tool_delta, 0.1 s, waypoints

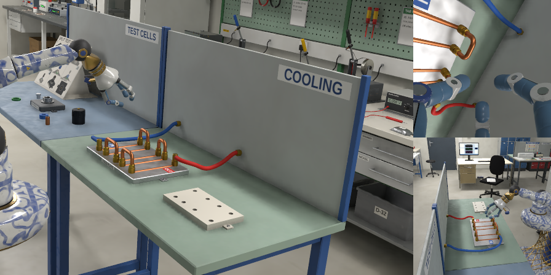R -257 463 1922, 57 71 42, 60 -70 37, 34, tips 0 -25 146, 21 13 146, -22 13 147. Base. Camera 679, 2 29 96, 100 -8 0

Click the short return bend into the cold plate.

done
